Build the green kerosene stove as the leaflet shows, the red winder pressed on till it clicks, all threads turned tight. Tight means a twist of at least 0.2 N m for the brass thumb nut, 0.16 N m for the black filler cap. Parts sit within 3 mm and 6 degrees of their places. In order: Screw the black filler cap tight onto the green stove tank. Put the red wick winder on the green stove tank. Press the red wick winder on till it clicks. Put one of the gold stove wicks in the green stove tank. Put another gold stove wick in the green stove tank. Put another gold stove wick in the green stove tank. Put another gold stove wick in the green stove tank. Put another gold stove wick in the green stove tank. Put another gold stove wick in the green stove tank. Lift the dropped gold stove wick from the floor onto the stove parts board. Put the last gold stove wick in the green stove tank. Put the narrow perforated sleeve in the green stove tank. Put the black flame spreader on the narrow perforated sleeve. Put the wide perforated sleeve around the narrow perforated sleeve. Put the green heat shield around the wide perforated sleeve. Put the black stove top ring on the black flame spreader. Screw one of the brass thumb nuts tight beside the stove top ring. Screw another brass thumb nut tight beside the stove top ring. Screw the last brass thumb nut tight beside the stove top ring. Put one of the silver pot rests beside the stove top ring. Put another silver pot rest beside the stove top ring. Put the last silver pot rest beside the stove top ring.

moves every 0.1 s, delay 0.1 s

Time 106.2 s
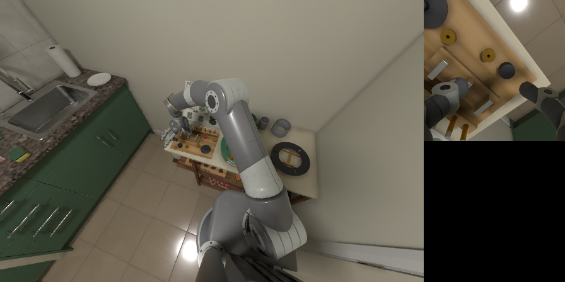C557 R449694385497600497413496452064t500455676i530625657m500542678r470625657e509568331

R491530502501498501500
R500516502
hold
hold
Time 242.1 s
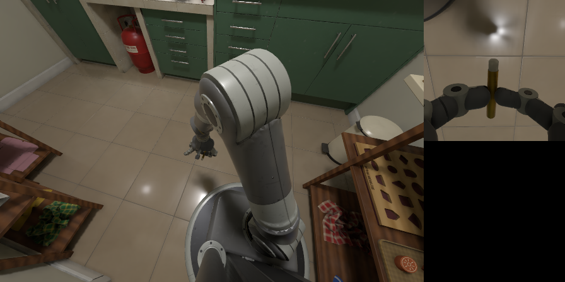C557 R488681347498600501404497529004t500483658i530602674m500510660r470594676e511532292

R500500500
hold
hold
R500498500e496499499
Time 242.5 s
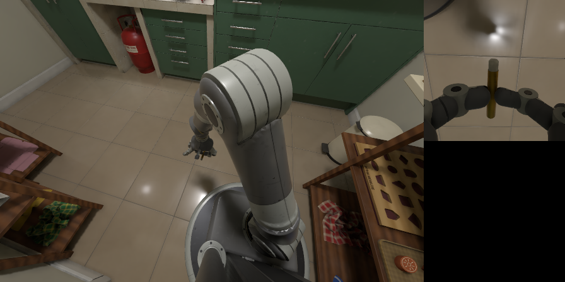C557 R488681347497600501404497528004t500483658i530602674m500510660r470594676e511532292

R500495500e496496498
R500492500e499493500
R501489500e500489501
R501486500e500486501
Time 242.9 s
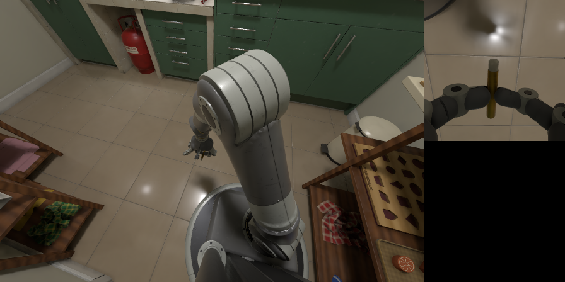C557 R488681347497600501404497529004t500483658i530602674m500510660r470594676e510533291

R500483500e499483501
R500480500e499480500
R500477500e500478499
R500475500e502477498
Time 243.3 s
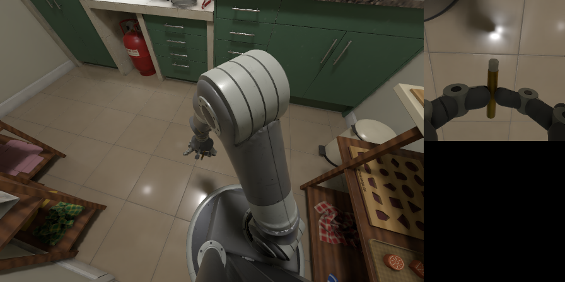C557 R488681347497600501404497529004t500483658i530602674m500510660r470594676e510533291

R500474500e503477497
R500477500e501479499
R500479500e500480500
R500479500e500480500
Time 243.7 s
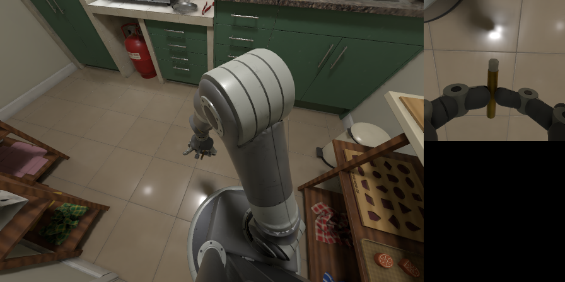C557 R488679347497600501404497529004t500483658i530602674m500510660r470594676e511533290

R500480500e499480501
R500479500e499479501
R500478500e500479500
R500480500e500480500
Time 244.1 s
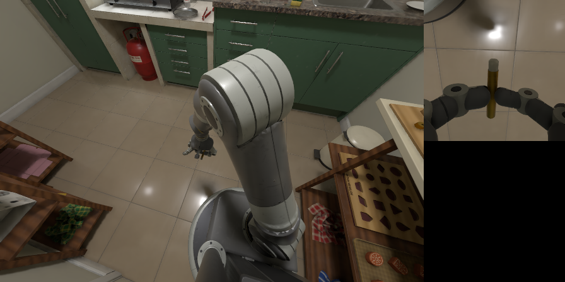C557 R488679347497600501404497529004t500483658i530602674m500510660r470594676e511533290

R500482500e499481501
R500480500e500480500
R500479500e500480500
R500480500e500480500
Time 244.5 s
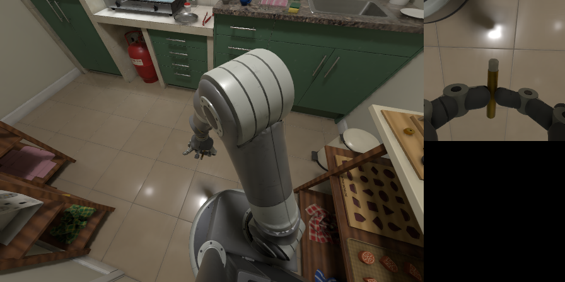C557 R488679347497600501404497529004t500483658i530602674m500510660r470594676e511533290

R500481500e500480501
R501479500e500479500
R501479500e500479500
R500478499e500479499
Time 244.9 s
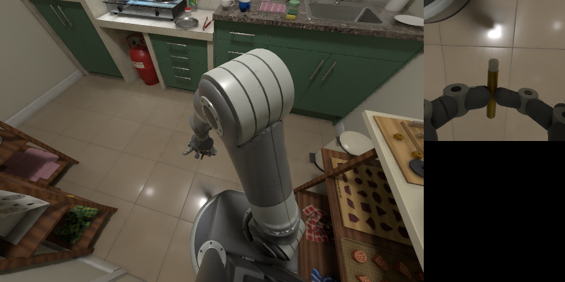C557 R488679347497600501404497529004t500483658i530602674m500510660r470594676e511533290

R500479500e500480500
R500480500e500480501
R500481500e499480501
R500479500e500479500
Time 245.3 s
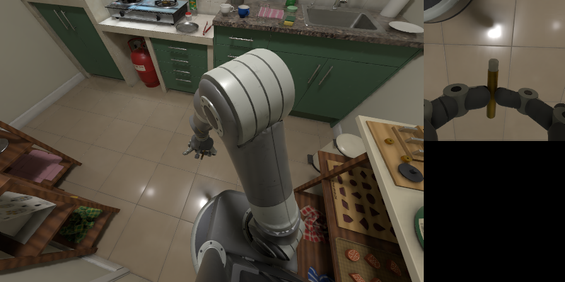C557 R488679347497600501404497529004t500483658i530602674m500510660r470594676e511533290

R500477500e501479499
R500479500e500480500
R500480500e500480500
R500481500e499481501
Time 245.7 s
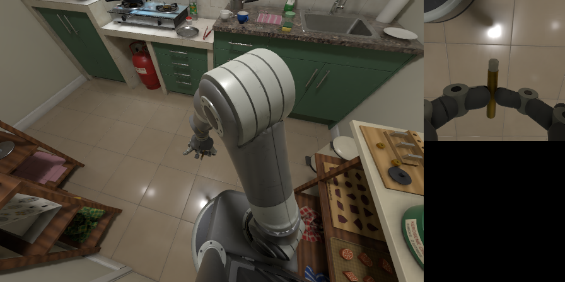C557 R488679347497600501404497529004t500483658i530602674m500510660r470594676e511533290

R500480500e500480500
R500480500e500480500
R500479500e500480500
R500480500e499480501
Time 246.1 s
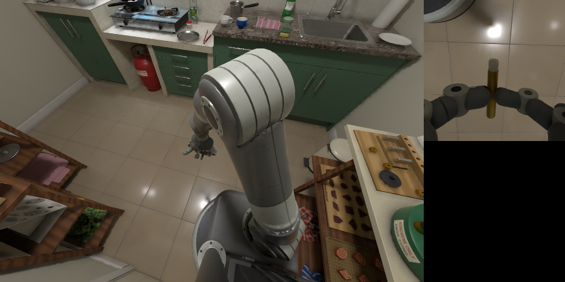C557 R488679347497600501404497529004t500483658i530602674m500510660r470594676e511533290

R500480500e499479501
R500479500e500479500
R501479500e500480500
R500479500e500480500
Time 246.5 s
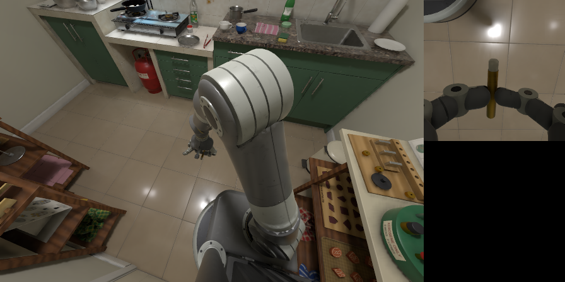C557 R488679347497600501404497529004t500483658i530602674m500510660r470594676e511533290

R500480500e500480500
R500480500e500480501
R500482500e499480502
R500484500e498481503
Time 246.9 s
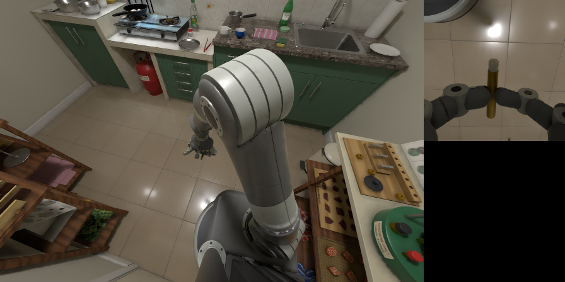C557 R488679347497600501404497529004t500483658i530602674m500510660r470594676e511533290

R500487500e498484503
R501490499e499489501
R501493499e500493500
R500495500
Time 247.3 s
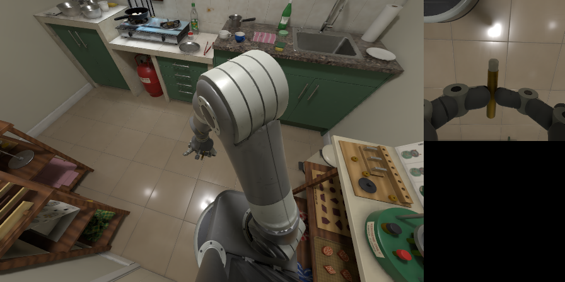C557 R488681347497600501404497529004t500483658i530602674m500510660r470594676e510533291

hold
hold
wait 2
R500497500e500497500
R500491500e500492500
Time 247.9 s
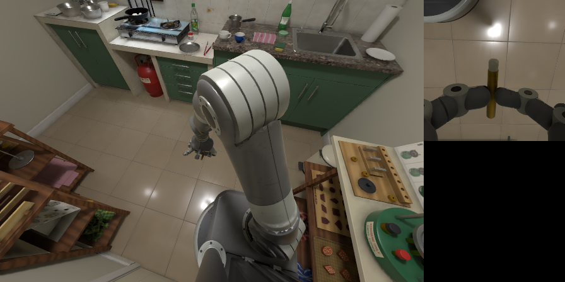C557 R488681347497600501404497529004t500483658i530602674m500510660r470594676e510532291

R500486500e500486500
R500481500e500482500
R500477500e501479498
R500474500e502478497
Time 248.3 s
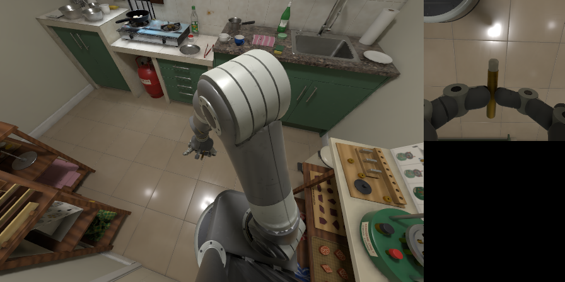C557 R488680347497600501404497529004t500483658i530602674m500510660r470594676e510533291

R500477500e501479498
R500480500e500480500
R501480500e500480500
R501479500e500479500
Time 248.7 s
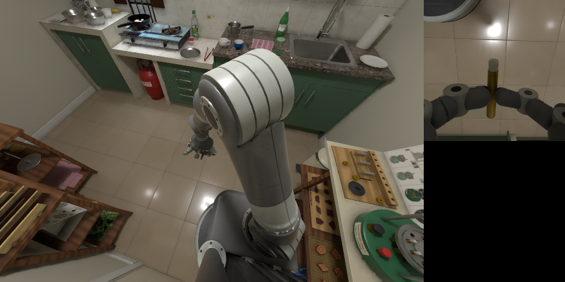C557 R488679347497600501404497529004t500483658i530602674m500510660r470594676e511533290

R500479499e500479500
R500480500e499480501
R500480500e500480501
R500479500e500480500
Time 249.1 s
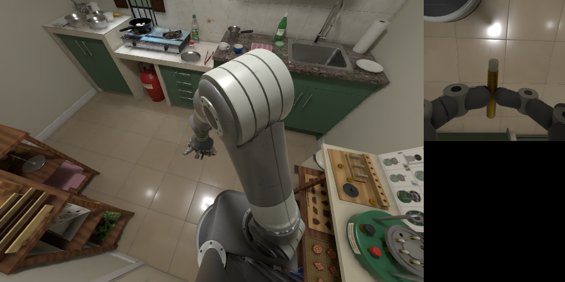C557 R488679347497600501404497529004t500483658i530602674m500510660r470594676e511533290

R500479500e500480500
R500479500e500480500
R500480500e500480500
R500481500e499481501
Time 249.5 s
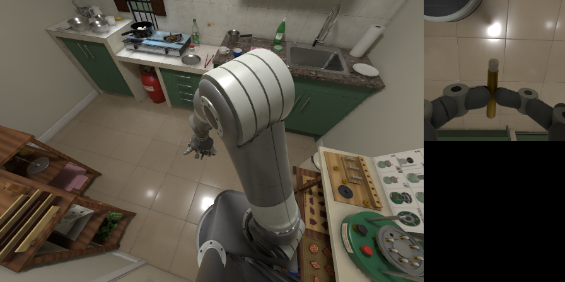C557 R488679347497600501404497529004t500483658i530602674m500510660r470594676e511533290

R500480500e500480500
R500480500e500480500
R501480499e500480500
R501482500e499481501
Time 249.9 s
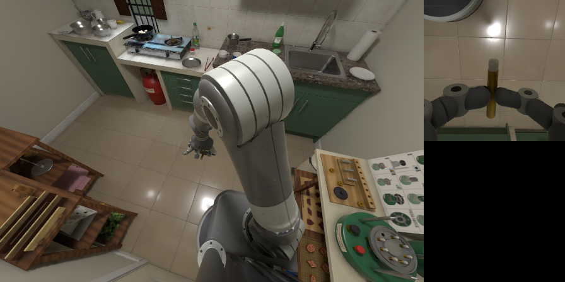C557 R488679347497600501404497529004t500483658i530602674m500510660r470594676e511533290

R500485500e498482503
R500490500e498487504
R500495500e499494502
hold
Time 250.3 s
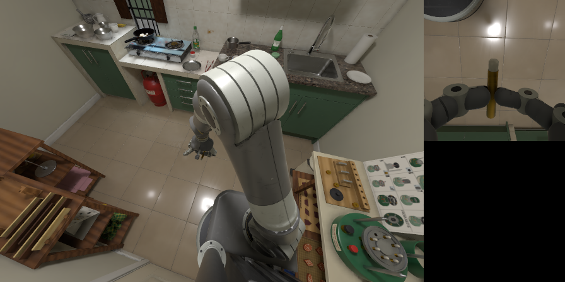C557 R488681347497600501404497529004t500483658i530602674m500510660r470594676e510533291

hold
B500500499
B500500495
B500500488
B500500481
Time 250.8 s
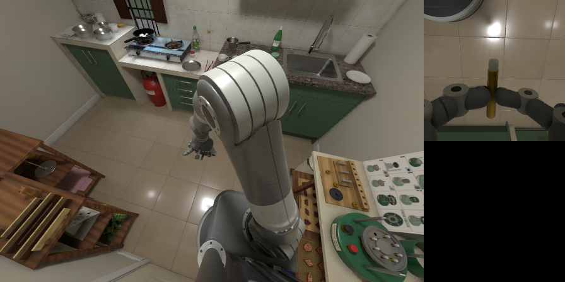C557 R488681347497600501404497529004t500483658i530602674m500510660r470594676e510532291

B500500474
R501499500 B500500468
B500500461
B500500455
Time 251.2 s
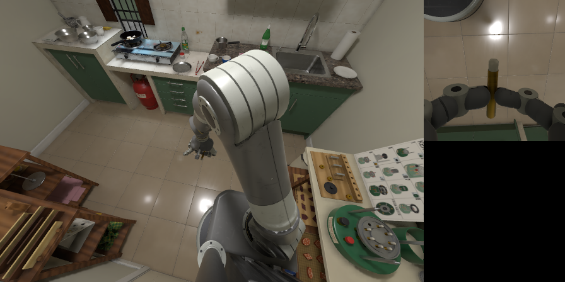C557 R488681347497600501404497529004t500483658i530602674m500510660r470594676e510532291

B500500450
B500500445
R501500500 B500500439
B500500435
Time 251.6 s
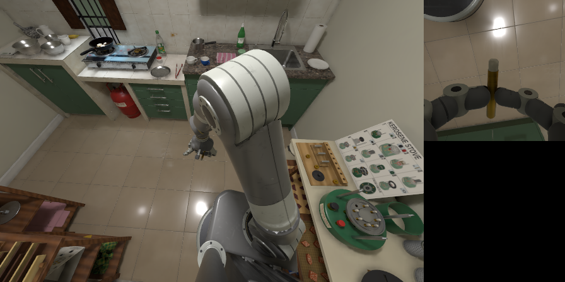C557 R488681347497600501404497529004t500483658i530602674m500510660r470594676e510532291

B500500431
B500500427
B500500424
B500500421
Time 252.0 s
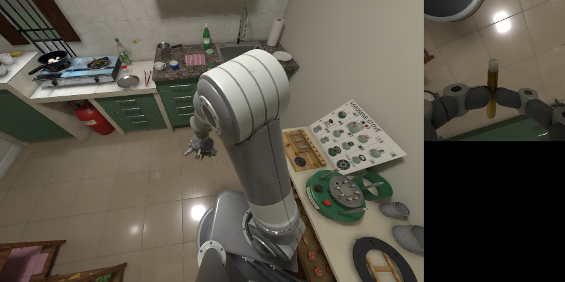C557 R488681347497600501404497529004t500483658i530602674m500510660r470594676e511532291

B500500420
B500500418
B500500417
R501499501 B500500417
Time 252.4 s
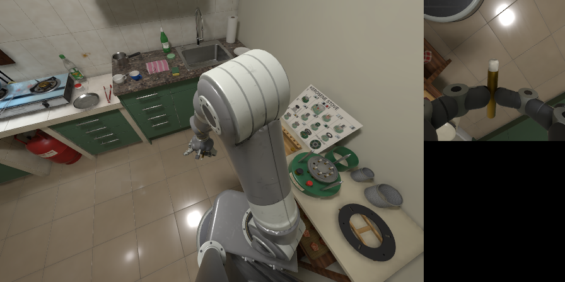C557 R488681347497600501404497529004t500483658i530602674m500510660r470594676e511532291

B500500417
B500500417
B500500419
R500500499 B500500422
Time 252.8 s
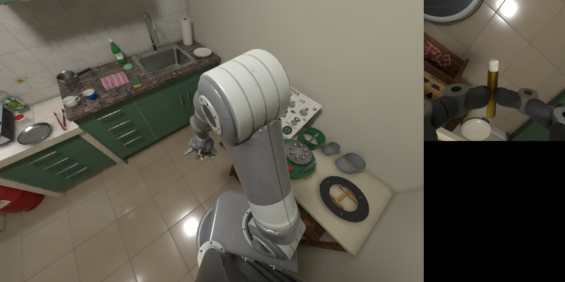C557 R488681347497600501404497529004t500483658i530602674m500510660r470594676e511532291

B500500424
B500500427
B500500430
B500500435
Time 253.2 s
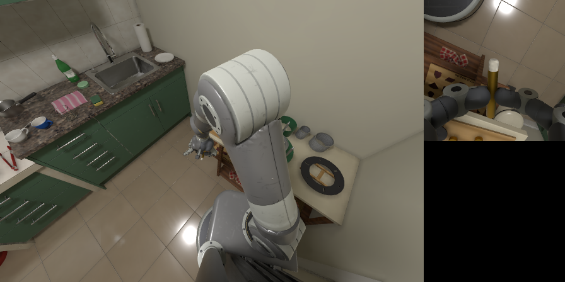C557 R488681347497600501404497529004t500483658i530602674m500510660r470594676e511532291

B500500440
B500500445
B500500450
R499500500 B500500456
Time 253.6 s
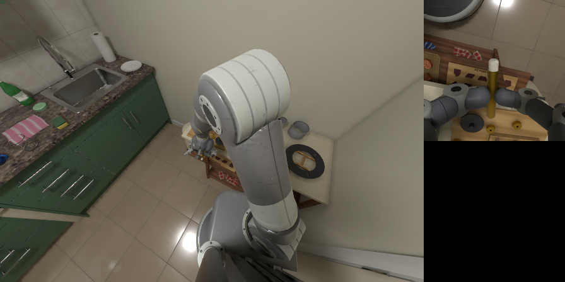C557 R488681347497600501404497529004t500483658i530602674m500510660r470594676e511532291

B500500462
B500500468
B500500475
B500500482
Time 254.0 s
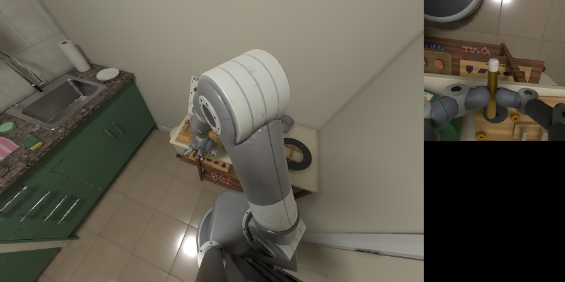C557 R488681347497600501404497529004t500483658i530602674m500510660r470594676e510532291

B500500488
R499500499 B501500495
B508500499
B521500501
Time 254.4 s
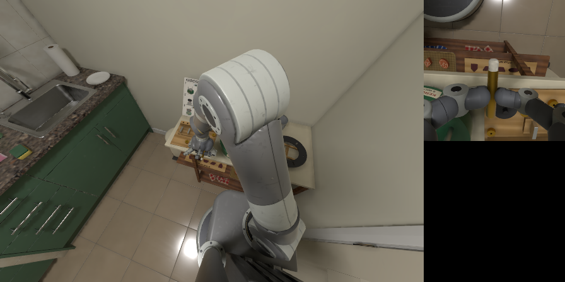C557 R488681347497600501404497529004t500483658i530602674m500510660r470594676e510532291

R501500502 B531500501
B530500500
B517500500
hold
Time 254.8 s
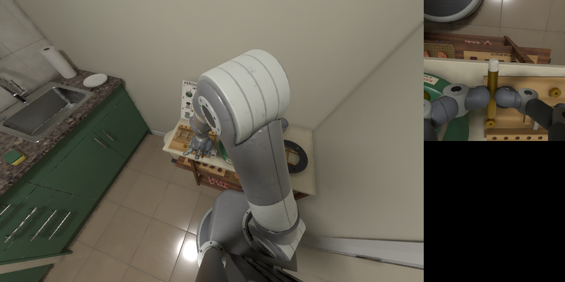C557 R488681347497600501404497529004t500483658i530602674m500510660r470594676e510532290

hold
hold
hold
hold
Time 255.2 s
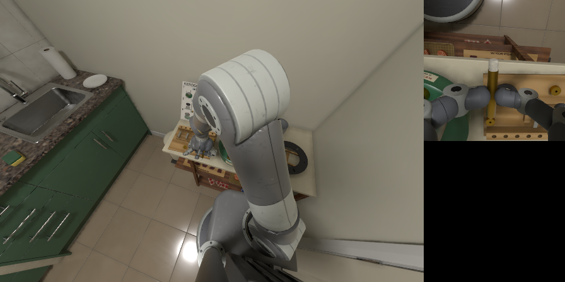C557 R488681347497600501404497529004t500483658i530602674m500510660r470594676e510532291

hold
R491505505
R480510512
R467517519
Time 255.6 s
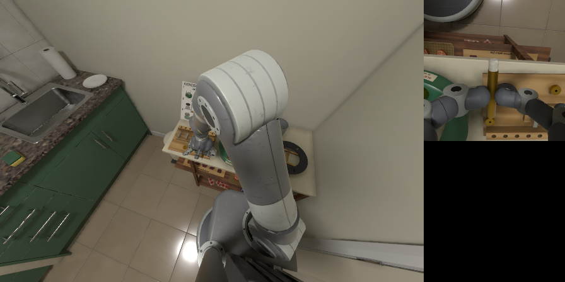C557 R486682348497600501404497529004t500483658i530602674m500510660r470594676e509533293

R458521524500499500500
R454524526
R452524527
R452524527e468537516
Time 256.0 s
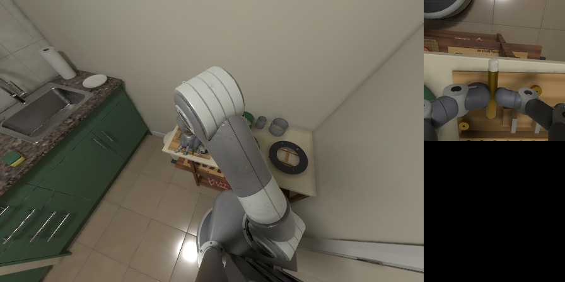C557 R469690358498600500404498528004t500483658i530602674m500510660r470594676e497545301

R452524527501499501500
R452524528
R453524528501499501500
R458525525
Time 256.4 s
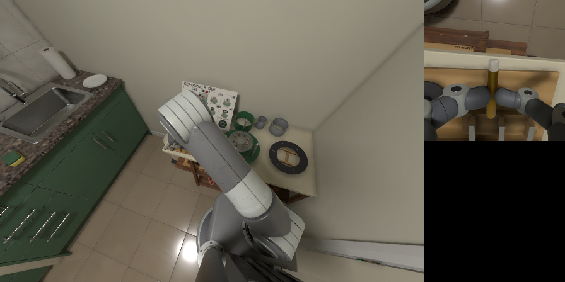C557 R448701370498600500404498527004t500483658i530602674m500510660r470594676e484562309

R464525520
R478524513
R490521506
R497512503
